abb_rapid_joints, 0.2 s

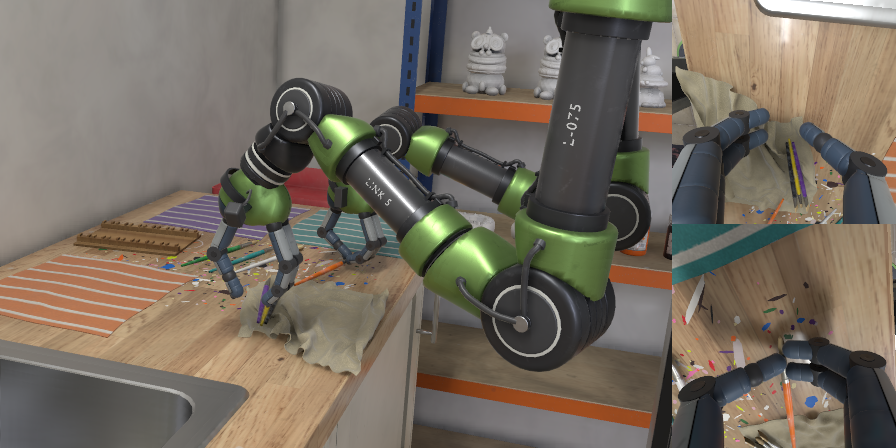R joints 2 -15 125 -9 -72 -167, 423 -247 923, -1 0 -100, -97 26 1, 0, tips 0 -7 128, 12 7 131, -12 8 132. L joints -22 -4 126 -14 -86 -161, 446 103 988, -2 0 -100, 100 1 -2, 30, tips 0 24 146, 12 -23 147, -12 -23 147. Torso joints 697. Base. Camera 86 950 1330, 28 -92 -27, -95 -30 5
T_ROB_R: MoveAbsJ [1.7,-14.7,124.6,-8.8,-71.5,-167.1], vmax, fine, tool0;
T_ROB_R: g_MoveTo 0.0;
T_ROB_R: Set_thumb [0.0,-7.0,128.5];
T_ROB_R: Set_index [11.5,7.4,131.4];
T_ROB_R: Set_middle [-11.5,8.0,131.5];
T_ROB_L: MoveAbsJ [-21.7,-4.0,126.3,-13.8,-85.5,-161.3], vmax, fine, tool0;
T_ROB_L: g_MoveTo 29.9;
T_ROB_L: Set_thumb [0.0,24.3,145.6];
T_ROB_L: Set_index [11.5,-22.6,146.7];
T_ROB_L: Set_middle [-11.5,-22.8,146.8];
Set_torso [696.8];
Set_base [0.0,0.0,0.0];

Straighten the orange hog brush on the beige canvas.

T_ROB_R: Set_thumb [0.0,-1.9,125.9];
T_ROB_R: Set_index [11.5,1.4,127.4];
T_ROB_R: Set_middle [-11.5,2.2,128.1];
T_ROB_L: MoveAbsJ [-23.5,-3.6,124.1,-14.9,-84.2,-159.4], vmax, fine, tool0;
T_ROB_L: g_MoveTo 18.9;
T_ROB_L: Set_thumb [0.0,18.8,144.6];
T_ROB_L: Set_index [11.5,-17.6,146.2];
T_ROB_L: Set_middle [-11.5,-17.8,146.3];
